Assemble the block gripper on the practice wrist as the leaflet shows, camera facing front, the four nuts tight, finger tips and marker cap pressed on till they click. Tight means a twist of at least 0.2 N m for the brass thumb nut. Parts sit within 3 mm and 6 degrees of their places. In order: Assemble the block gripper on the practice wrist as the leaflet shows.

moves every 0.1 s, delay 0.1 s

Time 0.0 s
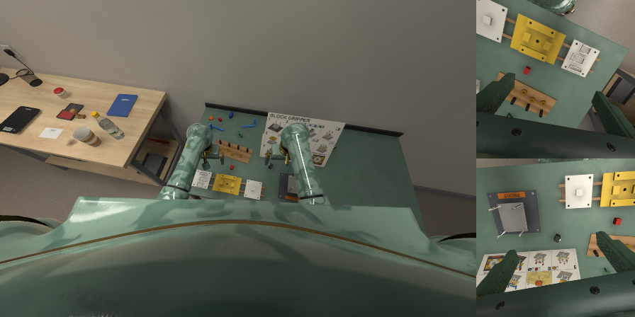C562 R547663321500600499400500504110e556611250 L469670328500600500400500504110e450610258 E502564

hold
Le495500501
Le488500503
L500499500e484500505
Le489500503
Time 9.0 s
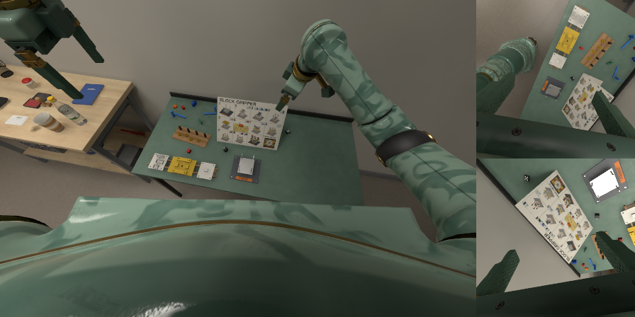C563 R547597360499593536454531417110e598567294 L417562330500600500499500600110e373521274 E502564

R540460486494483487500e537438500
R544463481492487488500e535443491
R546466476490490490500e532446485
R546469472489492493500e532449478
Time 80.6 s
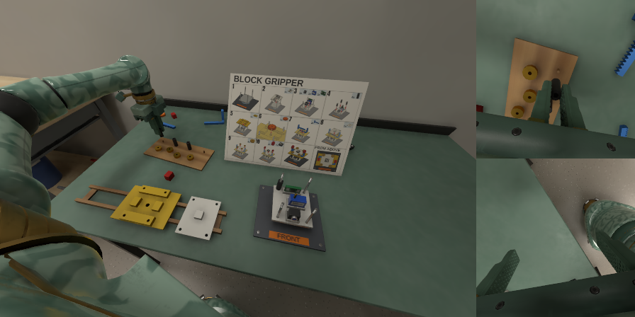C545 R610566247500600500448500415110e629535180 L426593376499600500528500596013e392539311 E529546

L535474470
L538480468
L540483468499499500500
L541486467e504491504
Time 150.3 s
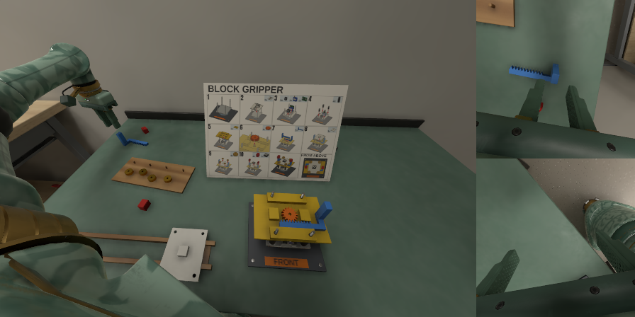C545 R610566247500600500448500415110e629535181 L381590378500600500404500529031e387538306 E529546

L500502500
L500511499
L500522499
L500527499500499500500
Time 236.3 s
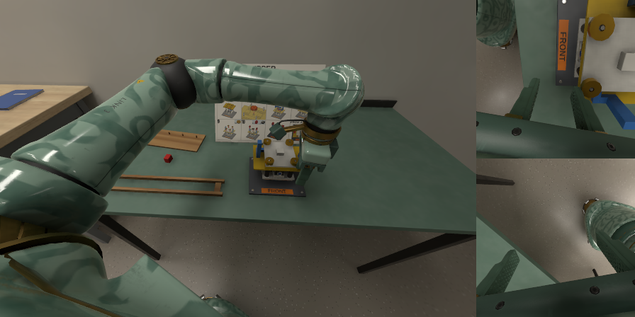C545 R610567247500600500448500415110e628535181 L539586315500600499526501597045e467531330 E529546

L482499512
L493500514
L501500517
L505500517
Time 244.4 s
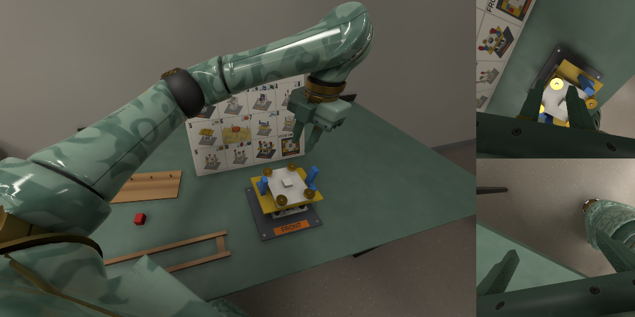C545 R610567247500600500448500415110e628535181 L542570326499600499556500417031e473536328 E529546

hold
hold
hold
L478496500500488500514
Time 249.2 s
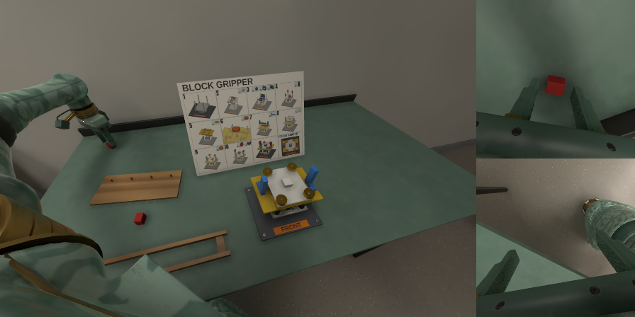C545 R610567247500600500448500415110e629535180 L369610374499600499411500545045e386543305 E529546

hold
hold
hold
L500500500500500500460
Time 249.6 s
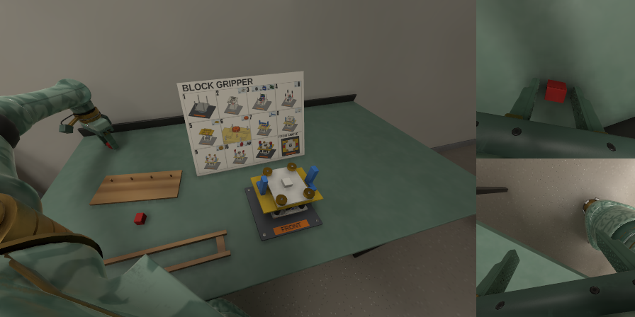C545 R610567247500600500448500415110e629535181 L369612374500600499411500545045e386543305 E529546

L500500500500500500460
L500500500500500500469
hold
L500495499
L500488499
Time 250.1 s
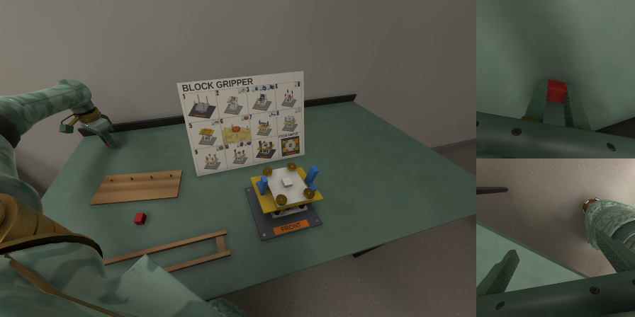C545 R610567247500600500448500415110e629535181 L369612374500600499411500545023e386543305 E529546

L505477497500502500500
L513464494500504500500
L523458489500506500500
L531461485499507499500
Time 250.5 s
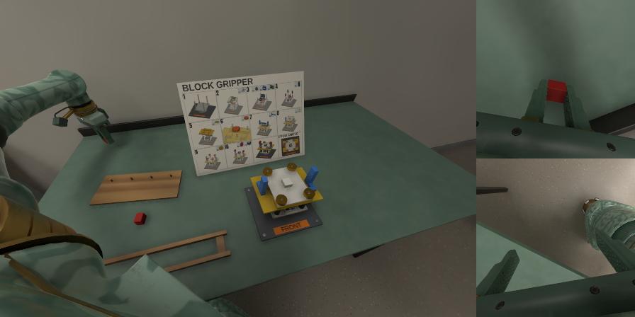C545 R610567247500600500448500415110e629535181 L373600373499600500412499548023e382541299 E529546

L537467482499508499500
L542472481499508499500
L544476480499507499500
L545479479499507500500
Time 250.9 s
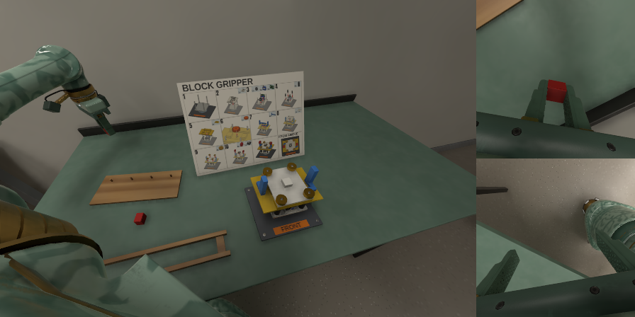C545 R610567247500600500448500415110e629535181 L389587365500600500418499558023e378540293 E529546

L546482479499507500500
L547484478498508499500
L548486478498508499500
L548488478499507499500
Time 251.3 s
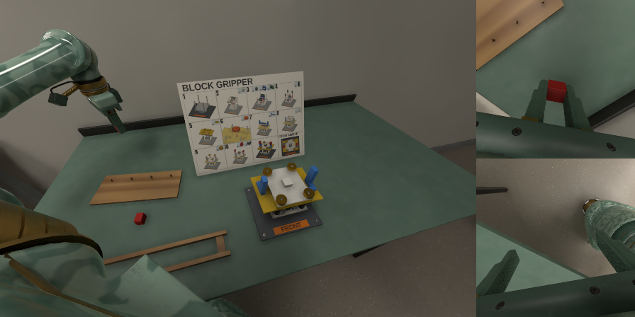C545 R610567247500600500448500415110e629535181 L408579356499600500425500566023e378540293 E529546

L548490478499507499500
L549491478499508499500
L550492477499508500500
L549492477499507500500
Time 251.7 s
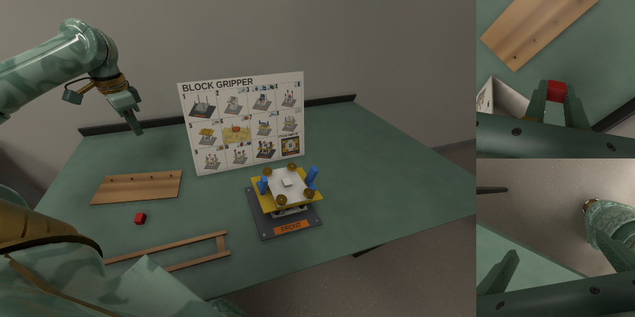C545 R610567247500600500448500415110e629535181 L429575347500600500433500574023e381539298 E529546

L549493477499507499500e515493521
L549494478499508499500
Re501499499 L549495477499508499500e522490525
L549496477499507499500e524488526
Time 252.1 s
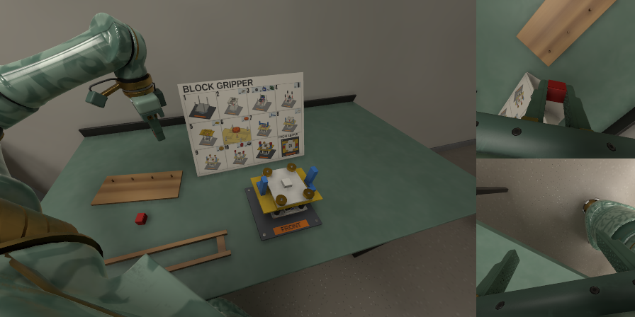C545 R611568247500600500448500415110e629536181 L450573338499600500441500581023e389537308 E529546

L549495478499507500500e529488527
L549496477499508500500
L549497476500508499500
L549498476500507499500
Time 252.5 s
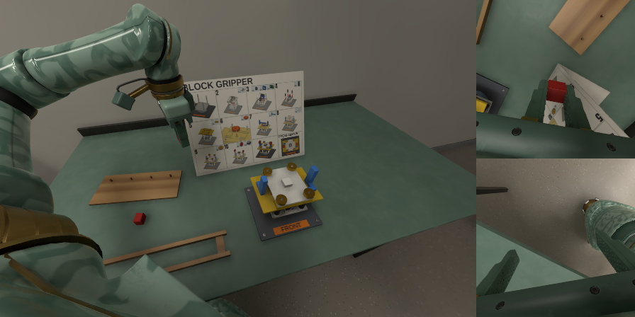C545 R610566247500600500448500415110e629535180 L470570328499600500450500587023e402530319 E529546

L550499477499507499500
L549499478499507499500
L550500477499508499500
L550500477500508499500
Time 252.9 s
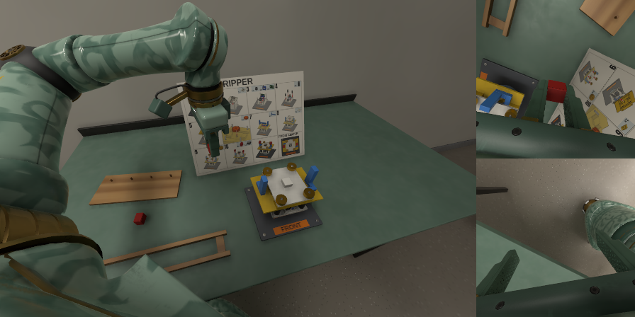C545 R610566247500600500448500415110e629535180 L488570320499600500458500591023e417526326 E529546

L550501477500507499500
L549502477499507499500
L544503479499507499500
L536503482500508499500e542503501
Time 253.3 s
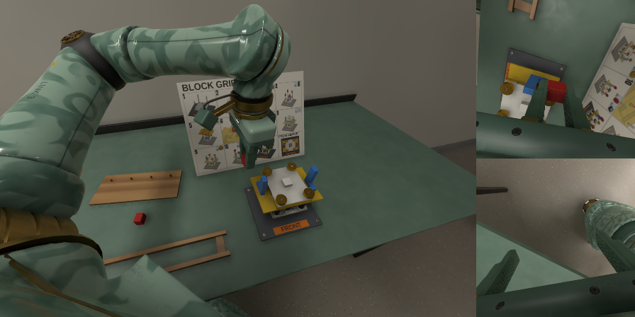C545 R610567247500600500448500415110e628535181 L508570311499600500468500595023e440523331 E529546

L523502489500506499500e527505500
L510501495
hold
L500500499
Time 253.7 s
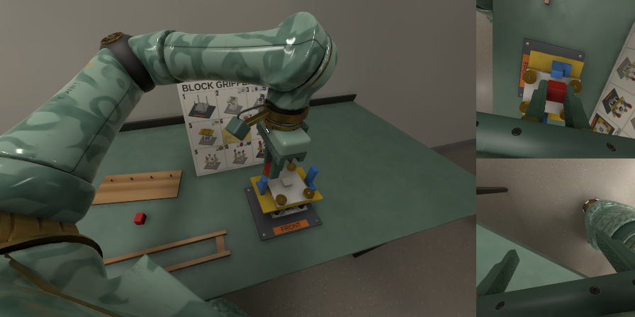C545 R610567247500600500448500415110e629535180 L519571306499600500476500597023e452524331 E529546

hold
L497503499
L491508498500501501500
L489509498
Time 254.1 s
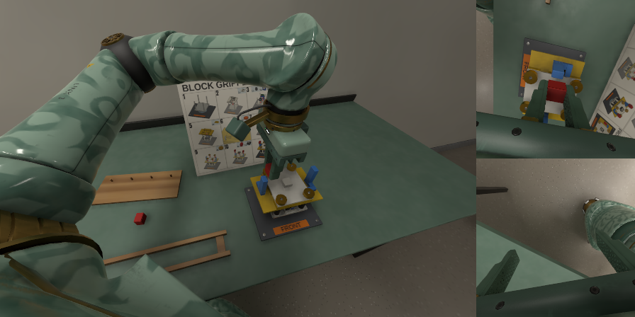C545 R610567247500600500448500415110e628535181 L519572306500600499476500597023e451524331 E529546

L494506499
L498505499
L500505499
L500505499
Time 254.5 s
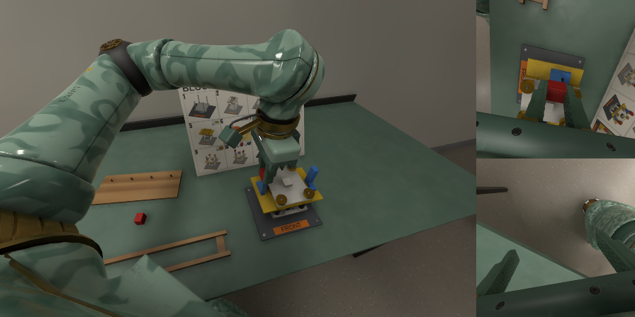C545 R610567247500600500448500415110e628535180 L516576305499600499477500597023e449527332 E529546

L500507499
L500508500
L500508500
L499507500
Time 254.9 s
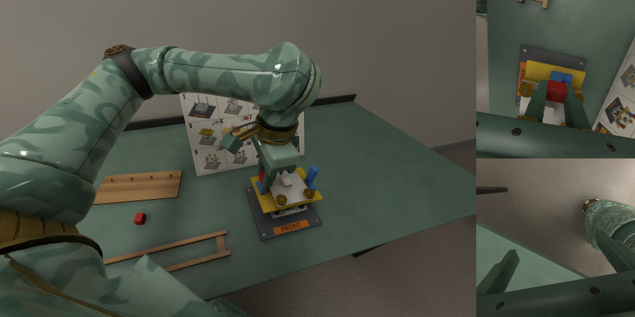C545 R610567247500600500448500415110e629535180 L516579305499600499476500597023e450529332 E529546

L499506499
L499506499
L500508500
L500509500
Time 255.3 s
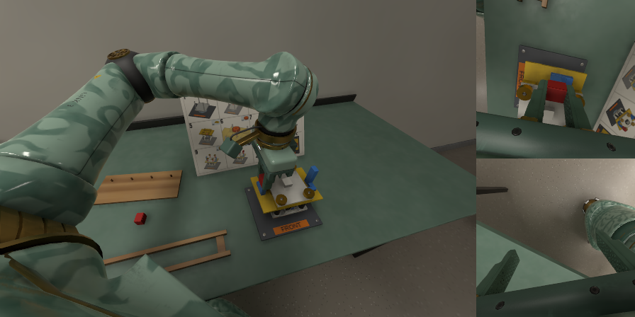C545 R610567247500600500448500415110e629535181 L516580305499600500476500597024e450530332 E529546

hold
L499508500
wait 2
L499502500
L499497500
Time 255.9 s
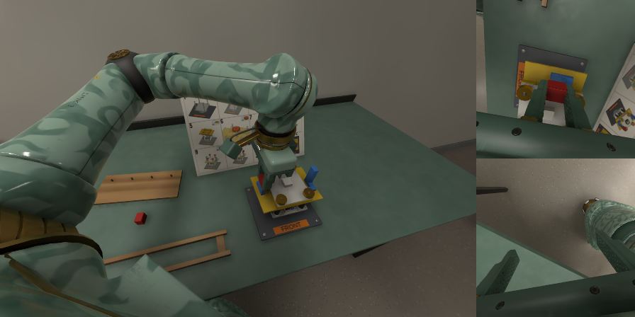C545 R610567247500600500448500415110e629535181 L516580305499600500476500597024e450530333 E529546

L499496500
L500496499
hold
hold
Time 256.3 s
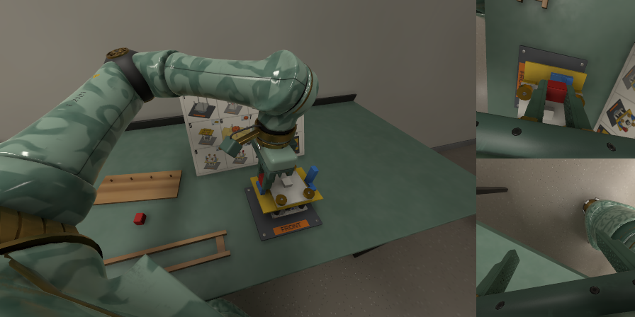C545 R610567247500600500448500415110e629535180 L516580305498600499476500597024e450529332 E529546

L499497499500500500511
hold
L500495500
L500479500e500488498
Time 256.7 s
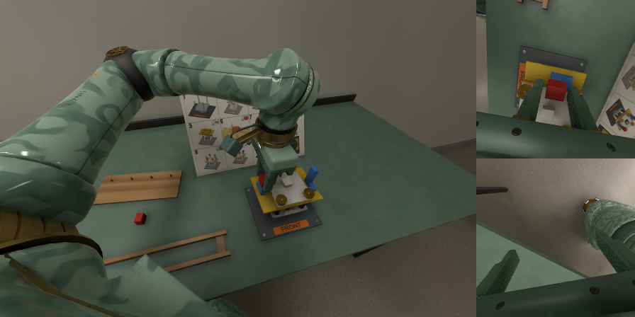C545 R610567247500600500448500415110e629535181 L516579305498600499476501597035e450528332 E529546

L500463500e500475495
L500471499e499480496
L500488499
hold
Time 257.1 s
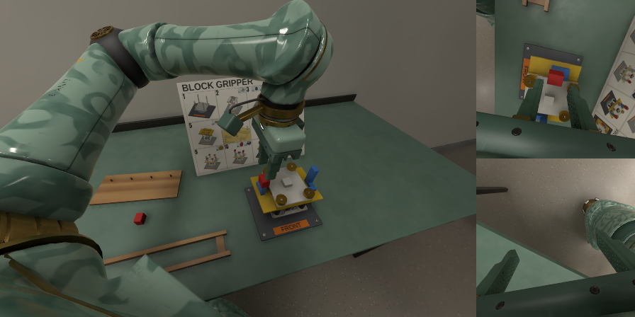C545 R610566247500600500448500415110e629535181 L516568305498600499477500597035e449521331 E529546

hold
hold
B501496505
B503489515
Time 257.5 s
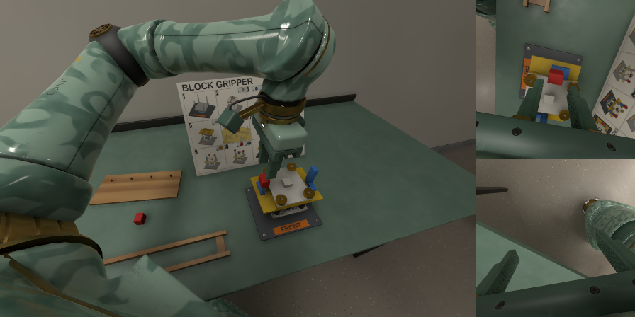C545 R610566247500600500448500415110e629535181 L516568305498600499476500597035e450521330 E529546

B506481526
B508472536
B510465545
L500500499 B513459554
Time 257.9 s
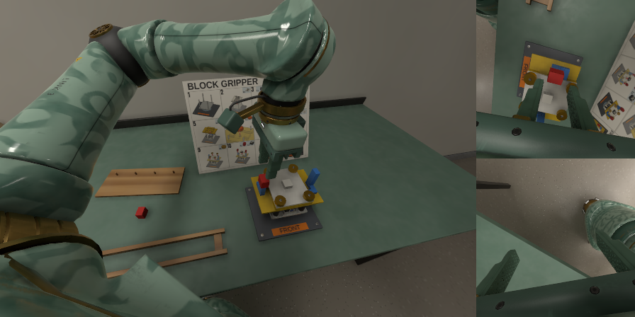C545 R610566247500600500448500415110e631535182 L516568305498600499476501597035e449521329 E529546

B515452562
B517447568
B519444573
B520441578
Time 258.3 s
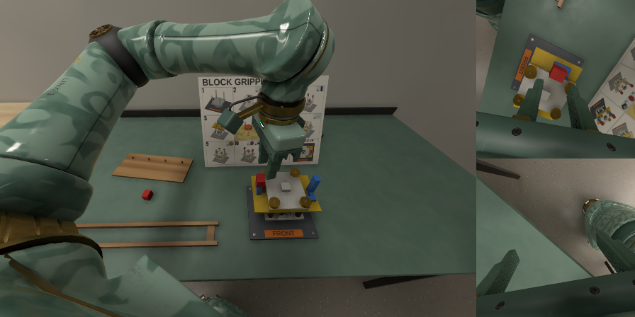C545 R610567247500600500448500415110e632535184 L516568305498600499476500597035e449521329 E529546

B521438581
B521439580
B521439580
B520440579
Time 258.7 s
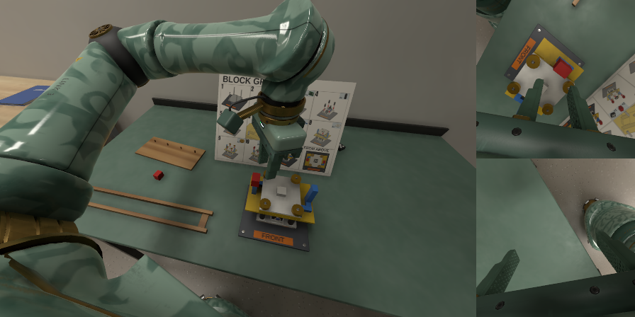C545 R610567247500600500448500415110e632535184 L516568305498600499476500597035e449521329 E529546

B519442575
B517446570
B515451564
B514457557
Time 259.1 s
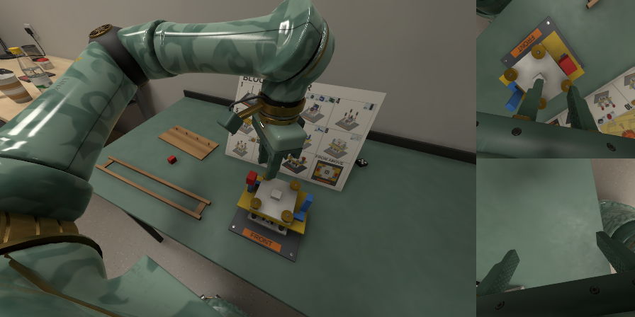C545 R610567247500600500448500415110e631535183 L516568305498600499476500597035e449521329 E529546

B512463548
B509470539
B506478529
B504486517
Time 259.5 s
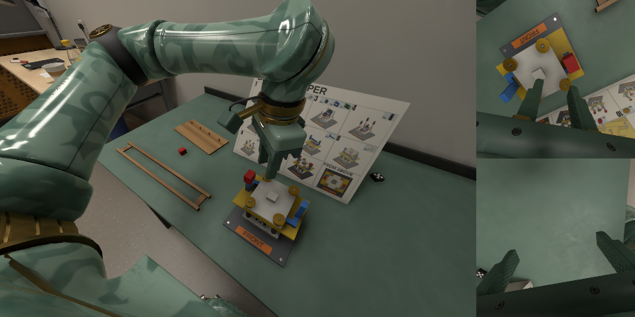C545 R610567247499600500448500415110e629535181 L516568305498600499476500597035e449521330 E529546

B502494507
hold
hold
L483497514500497500504
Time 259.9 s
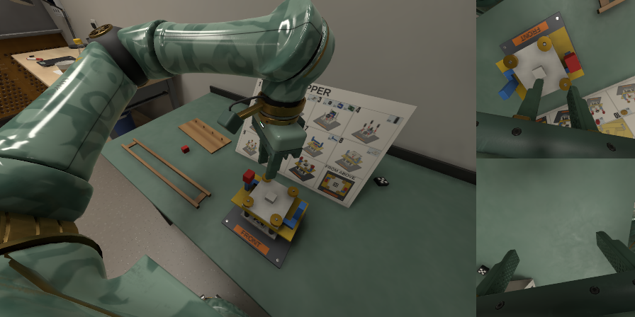C545 R610566247500600500448500415110e629535180 L516568305498600499476500597035e449521330 E529546

L468495528500494500500
L460495535500493500500
L461498535500493500500
L462500534500493500500
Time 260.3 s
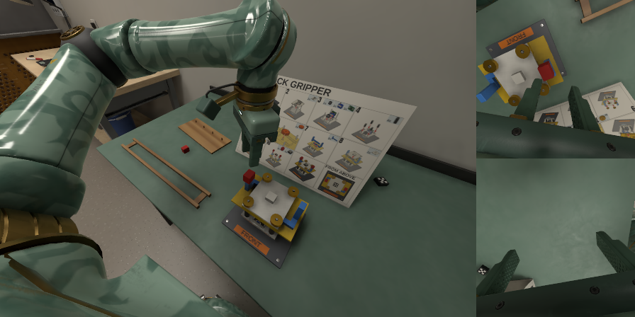C545 R610566247500600500448500415110e629535180 L506567315499600499470501595039e436522330 E529546

L461502534501493500500
L460504535501493501500e464514491
L460506535500493501500
L461509535500493500500
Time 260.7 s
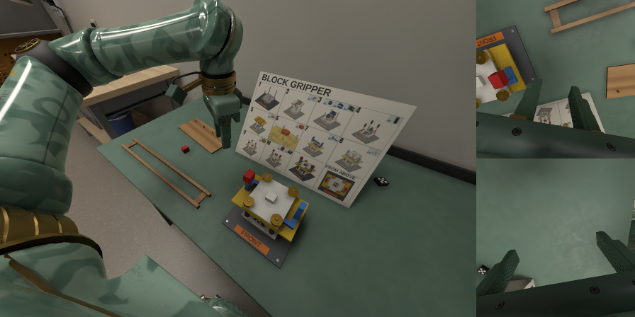C545 R610566247500600500448500415110e629535180 L487568331499600499459501591039e415528325 E529546

L462511534501493500500
L463514533501492501500
L463517533501492501500
L464520532501493500500
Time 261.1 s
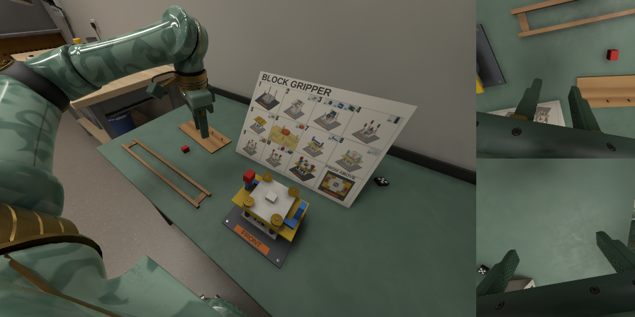C545 R610566247500600500448500415110e629535180 L471573346500600499449501586039e404534320 E529546

L465524531501493500500
L468529529501493500500
L471532527501493500500
L474536524501493500500
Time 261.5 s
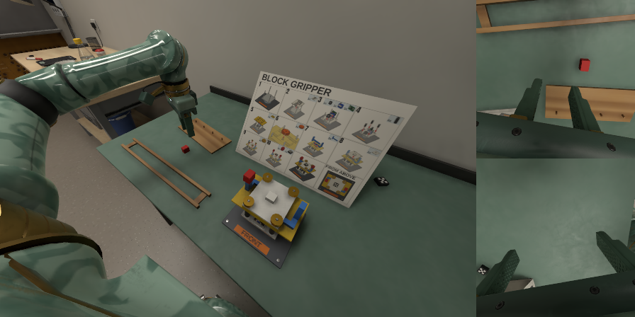C545 R610566247500600500448500415110e629535180 L457584359500600499440501580039e398539317 E529546

L477539520501493500500
L483536514501493500500
L489528510501493500500
L495516505
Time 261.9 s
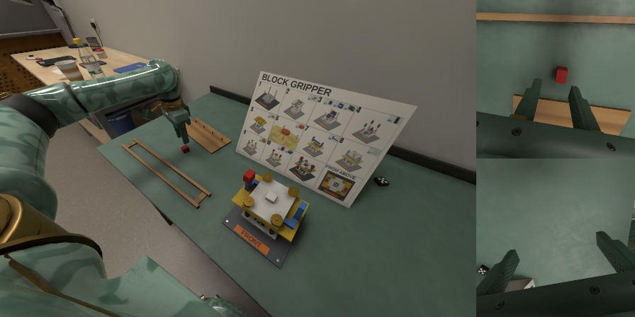C545 R610566247500600500448500415110e629535180 L449599366500600499432501574039e397544315 E529546

hold
hold
hold
L499500499500499500500
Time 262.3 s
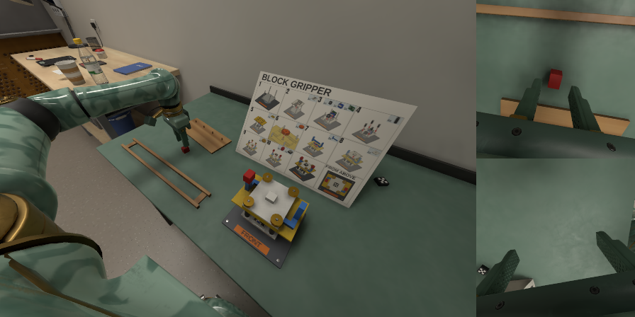C545 R610566247500600500448500415110e629535180 L448602367500600500431500572039e397544315 E529546

L499502499
L500514499
L501526499
L501524499
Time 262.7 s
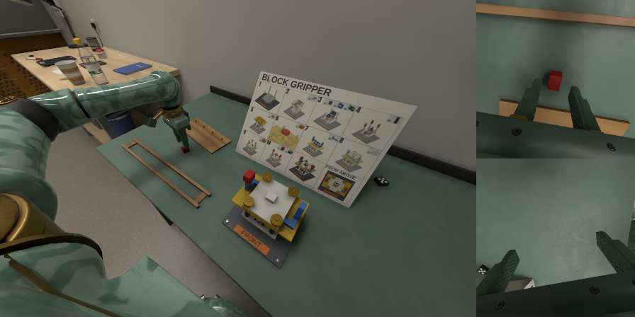C545 R610566247500600500448500415110e629535180 L448606367500600499430500572039e397546316 E529546

L500513500500501500500
L500504500
hold
hold
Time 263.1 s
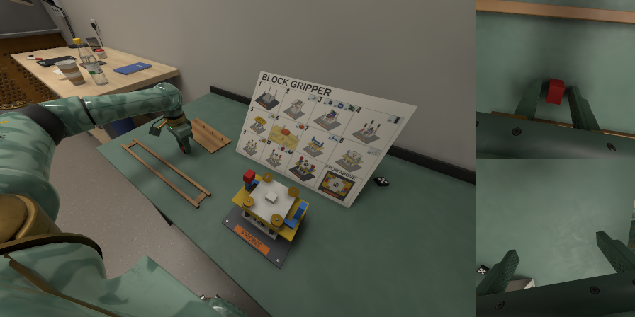C545 R610566247500600500448500415110e629535180 L448612367500600499431501572039e398547316 E529546

L500499500500500500461
hold
hold
hold
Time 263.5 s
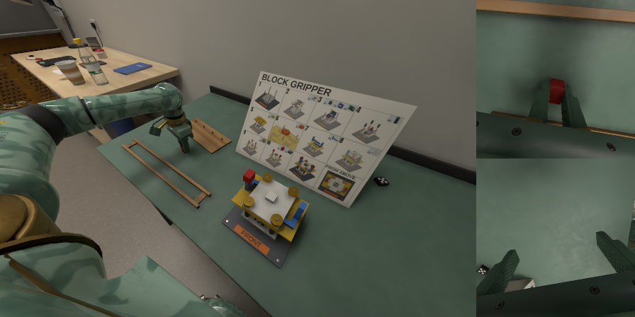C545 R610566247500600500448500415110e629535180 L448612367500600499431501572017e398547316 E529546

L499498499
L499492499
L501483499
L506468495500499500500
L511456490500498501500
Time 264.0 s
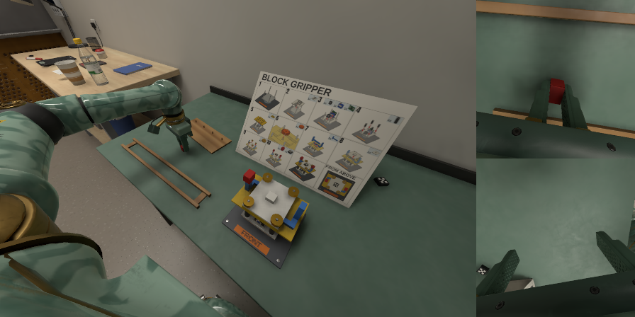C545 R610566247500600500448500415110e629535180 L448608367500600499431501572017e397546316 E529546

L517452485500498501500
L522455480
L528461475499498500500
L532466472
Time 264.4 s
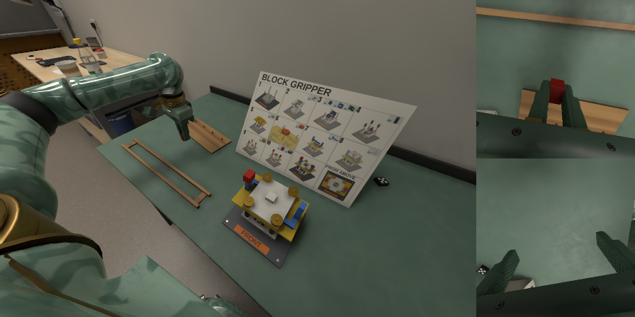C545 R610566247500600500448500415110e629535180 L456587360499600500429499570017e399540317 E529546

L535470469499498500500
L537474468
L538479467499498500500e520481511
L539481465
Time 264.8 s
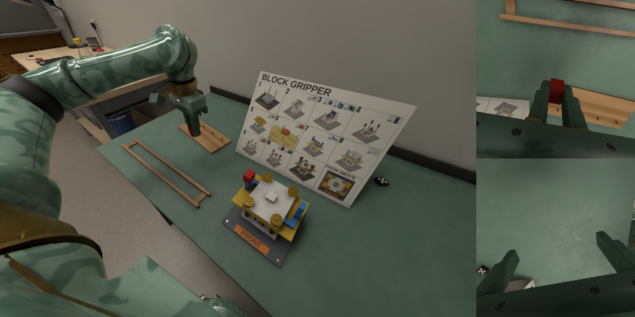C545 R610566247500600500448500415110e629535180 L471576347499600500427500568017e406533322 E529546

L539484464500498500500
L540487464
L541490464499498499500
L541491464499498499500
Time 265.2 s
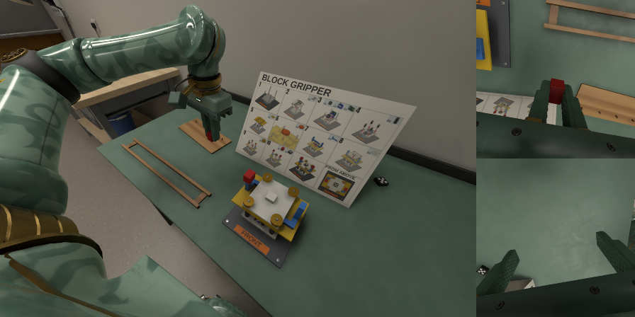C545 R610567247500600500448500415110e629535181 L488570333499600500425499566017e419526327 E529546

L541493463
L542495463500498500500
L542497463e547488505
L541498464499498499500
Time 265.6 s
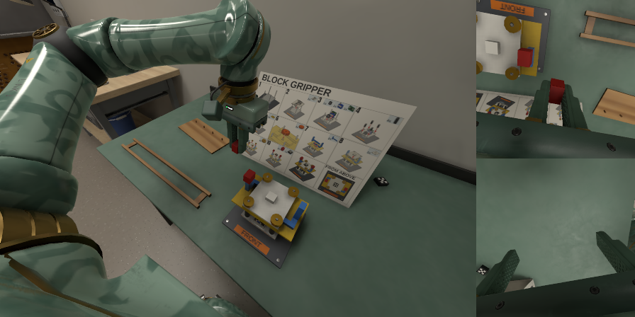C545 R610567247500600500448500415110e629535181 L505567317498600501423498564017e438518329 E529546

L541501464
L542503463499498499500
L541505464500498499500
L539507466500498499500e547498491
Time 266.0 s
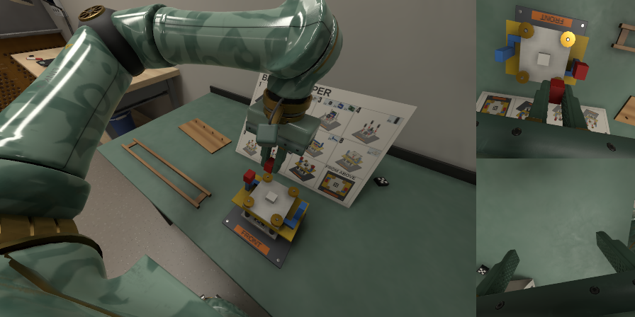C545 R610567247500600500448500415110e629535181 L523568302498600500421499562017e458514327 E529546

L533508471e539503492
L525508478500499499500e530505493
L513505488e515502496
L504502495499499499500e504501499
